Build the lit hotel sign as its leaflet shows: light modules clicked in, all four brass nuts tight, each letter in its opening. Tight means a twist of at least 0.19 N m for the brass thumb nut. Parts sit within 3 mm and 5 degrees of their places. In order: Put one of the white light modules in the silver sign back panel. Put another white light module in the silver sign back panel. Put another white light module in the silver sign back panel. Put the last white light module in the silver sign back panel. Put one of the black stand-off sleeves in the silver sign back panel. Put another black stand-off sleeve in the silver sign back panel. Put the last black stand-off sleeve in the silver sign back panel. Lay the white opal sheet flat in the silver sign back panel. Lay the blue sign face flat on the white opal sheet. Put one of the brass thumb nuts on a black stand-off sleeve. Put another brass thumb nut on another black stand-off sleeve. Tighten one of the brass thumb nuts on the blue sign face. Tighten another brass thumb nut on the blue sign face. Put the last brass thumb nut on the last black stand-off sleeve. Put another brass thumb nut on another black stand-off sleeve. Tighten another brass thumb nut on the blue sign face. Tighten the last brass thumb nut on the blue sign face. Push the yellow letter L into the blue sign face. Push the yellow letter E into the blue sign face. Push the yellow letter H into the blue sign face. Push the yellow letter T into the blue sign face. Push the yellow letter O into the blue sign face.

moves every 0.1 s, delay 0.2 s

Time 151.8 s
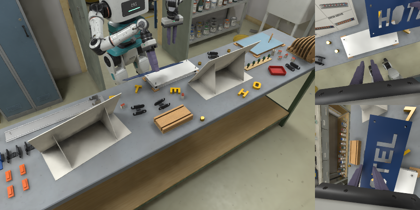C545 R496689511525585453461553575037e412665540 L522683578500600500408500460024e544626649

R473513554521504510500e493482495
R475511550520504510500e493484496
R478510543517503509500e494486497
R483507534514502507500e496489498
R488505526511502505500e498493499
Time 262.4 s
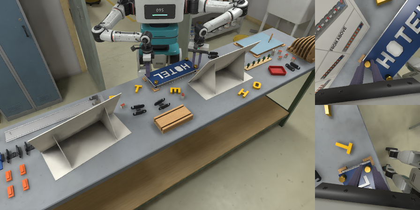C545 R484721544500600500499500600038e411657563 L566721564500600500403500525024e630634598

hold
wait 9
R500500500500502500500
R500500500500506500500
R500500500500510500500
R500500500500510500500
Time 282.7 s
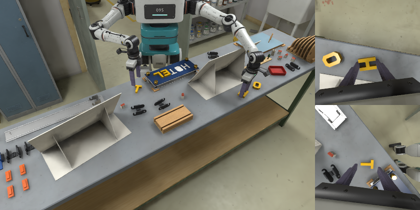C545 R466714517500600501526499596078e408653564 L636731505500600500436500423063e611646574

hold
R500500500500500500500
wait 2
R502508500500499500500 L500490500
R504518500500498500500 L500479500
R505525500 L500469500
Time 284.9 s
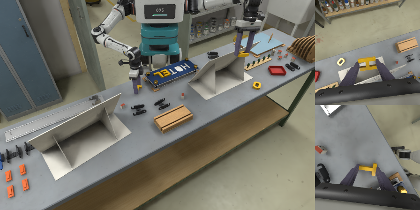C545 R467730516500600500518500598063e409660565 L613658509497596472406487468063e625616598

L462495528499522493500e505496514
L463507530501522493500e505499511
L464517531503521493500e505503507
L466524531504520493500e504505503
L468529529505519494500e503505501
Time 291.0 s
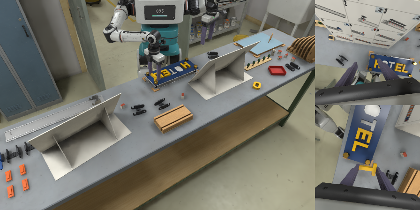C545 R495708520500600500567500425063e431654556 L579672566499600500441500419078e633618616

L523495498500483499500
R500500500501501500500 L513498499500492499500
hold
R500500500500500500500 L500500500500500499500
hold
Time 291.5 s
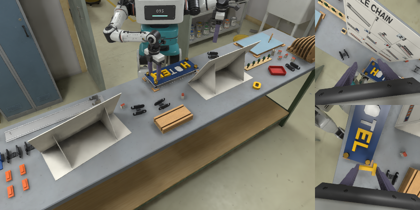C545 R495707520500600500566500425063e431654556 L591668566500600500472500404078e636623621

hold
B499500495
B498500487
L499500500 B497500478
R499500500 B495500469
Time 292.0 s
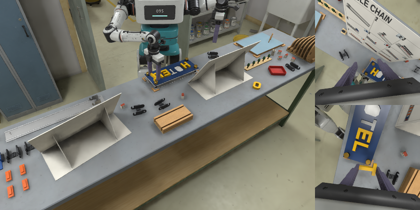C545 R494708520500600500566500424063e430654557 L590668565500600500471500404078e636623621

R499500500 L499500499 B494500459
B493500451
B492501445
R499500500 B491501438
L500500500 B490501432
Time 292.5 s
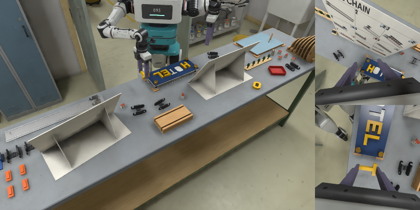C545 R475708526500600500554500416063e419654570 L577668556500600500457500410078e631622606

B489500428
B489500424
B489501421
B488501420
L500500500 B488501419
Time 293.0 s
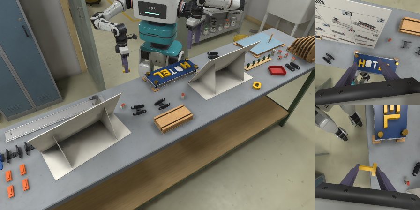C545 R444707543500600500529500404063e403654600 L551668545501600500435501424078e617622580

R500499501 B488501420
B488501421
B489501424
B490501428
B490501433
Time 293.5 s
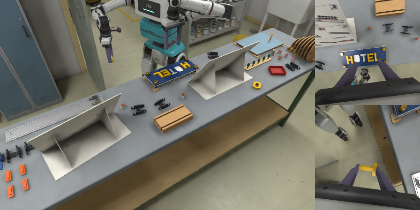C545 R417707572500600500499500400063e394654638 L519668542501600500415501447078e592622555

B491500439
B492500446
B493500453
R500501499 B494500460
R501500499 L501500500 B496500469
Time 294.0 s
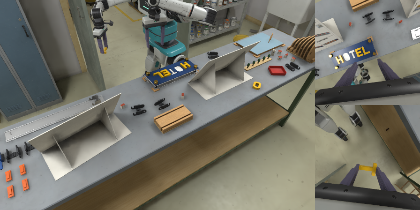C545 R402707599500600500476500403063e396654670 L494668546501600500405501469078e567622541

L501500500 B497500479
R500500499 B498500488
R501500499 L501500499 B498500497
B492500508
B482500519
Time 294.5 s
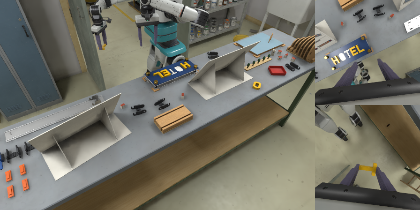C545 R399707610500600500468500405063e399654684 L486668549501600500403500477078e556622537

B470500530
R502498500 L504499501 B460499539
B452498548
B445497556
R501499500 B440496561
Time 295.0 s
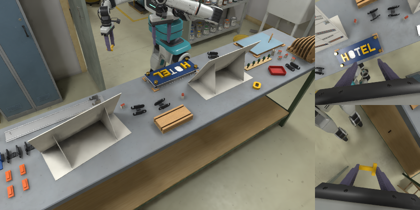C545 R417708606500600500477500403063e408654680 L510668554501600500406501467078e577623547

R501499500 B436496565
B433496568
B433496568
B435496566
B438496563
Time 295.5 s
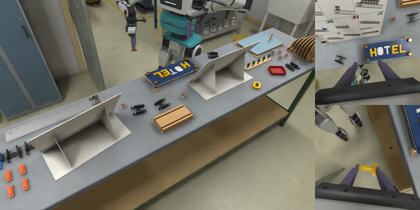C545 R462707605500600500502500400063e434654675 L564668578500600500416500446078e629623586

B443497558
B450497551
B458498543
B468499534
B478500523
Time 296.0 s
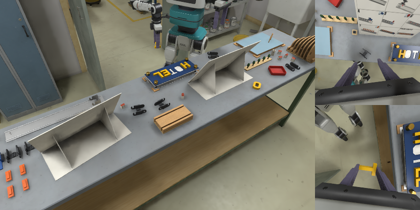C545 R501707615500600500523500403063e459654677 L607668611500600500430500429078e670623634

R499501499 L499501498 B488500512
R498501500 L498501498 B500500506
R498501500 B513500508
B527500516
B540501525
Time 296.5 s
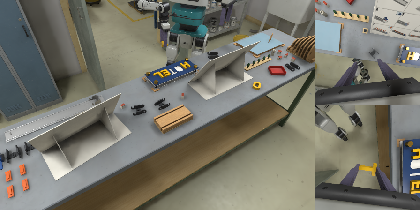C545 R511707618500600500530500405063e467654678 L617668620500600500435500424078e681623652

R501501498 B550502531
L500501499 B556502535
B560502538
B561502539
L501500500 B557502536
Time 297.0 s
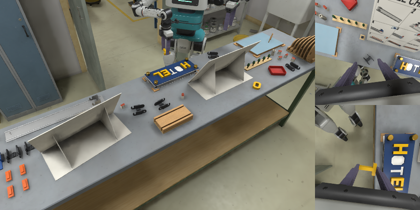C545 R515708588500600500540500408063e465654647 L620668602500600500443500418078e680623642

B550502532
B541501526
B529501519
R499499501 L499499501 B515500510
hold
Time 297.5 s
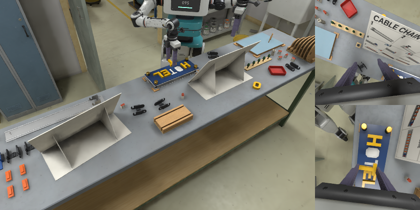C545 R523708556500600500551500414063e467654607 L626668583500600500454500411078e681623629

hold
hold
hold
hold
hold
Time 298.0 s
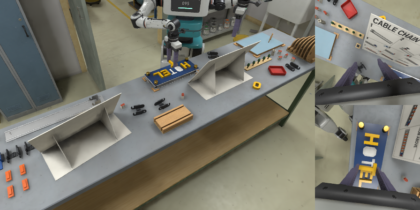C545 R524707554500600500551500414063e467654602 L626668582500600500455500411078e681623628

L500500500
hold
hold
hold
R502510500 L504497494498494500500
R504519500500499500500 L508493486495488499500
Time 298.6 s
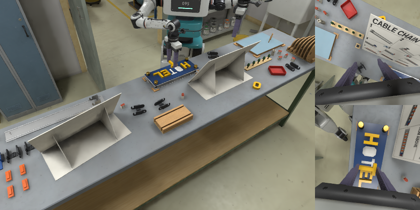C545 R524707554500600500551500414063e467654602 L626668581500600500455500411078e681623628

R504523500 L512490479493483499500
R501520500 L515488475491478499500
R500512500 L518486470490473500500
R500504500 L521484467488470501500
L522483465488468501500
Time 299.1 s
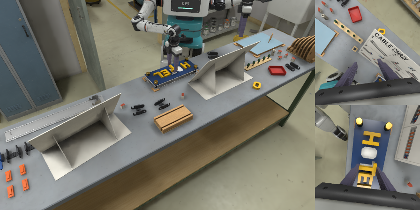C545 R525717554500600500552500415063e468659602 L632663572503599489483490402078e681622628

L523483464488467502500
L523484464488466503500
L523485466488465504500
L523488466488464505500
L523491467489463506500
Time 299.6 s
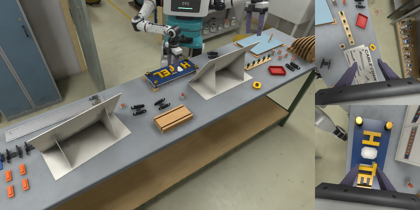C545 R525717554500600500552500415063e468659602 L644654553511596472544471415078e679620626

L522498468490461508500
L520507470492460510500
L518518473495461511500e491496487
L515526477497462511500e490497486
L511533482499464511500
